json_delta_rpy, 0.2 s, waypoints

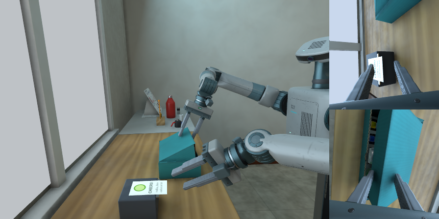R 649 -29 943, 42 2 -91, 91 3 42, 52. L 697 316 918, 80 -33 -51, -56 -8 -82, 50. Base. Camera 725 885 1248, 2 -98 -18, -100 -1 -5

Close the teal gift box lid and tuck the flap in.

{"right": {"position": {"x": -0.1, "y": -0.6, "z": -3.4}, "rotation": {"roll": 0.2, "pitch": -0.4, "yaw": 0.0}, "grip": 0.39}, "left": {"position": {"x": 10.1, "y": 14.9, "z": -2.6}, "rotation": {"roll": 3.3, "pitch": -2.6, "yaw": -3.1}}, "base": {"forward": -0.1, "left": 0.0, "turn_left": 0.0}}
